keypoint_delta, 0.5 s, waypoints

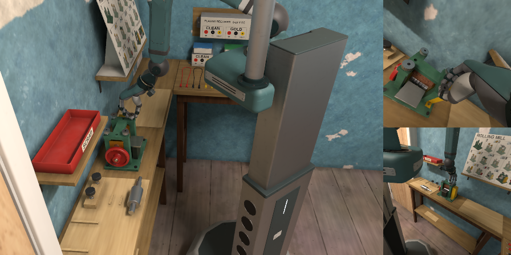R -218 713 1084, 0 100 -1, -99 0 16, 16, tips 16 31 124, 24 61 125, 5 62 125. Base. Camera 890, 1 58 81, 100 -2 0

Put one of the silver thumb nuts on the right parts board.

R525492514478502504508500501t501519494i498490497m500492496
